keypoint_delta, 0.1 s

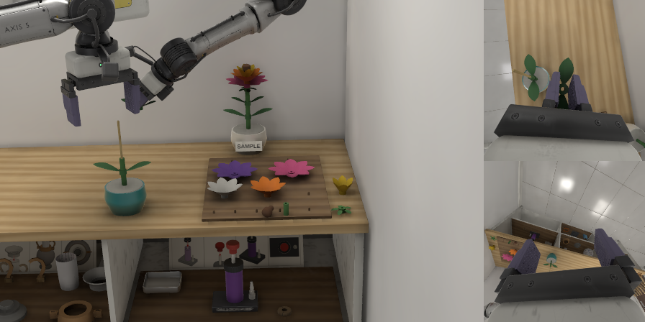R -247 434 1264, 0 100 0, -86 0 -52, 94. L -294 652 1970, -68 70 20, 28 0 96, 18. Base. Camera 927, -1 39 92, 100 3 0

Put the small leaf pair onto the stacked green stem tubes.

R500500500 L478490469486500456503500489
